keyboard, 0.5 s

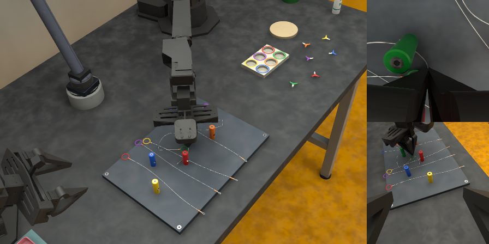R -247 626 465, 65 58 49, 57 6 -82, 66. L -44 805 691, 0 99 -10, 100 0 3, 0. Camera 819, -5 72 69, 100 7 0

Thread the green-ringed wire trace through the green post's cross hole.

-
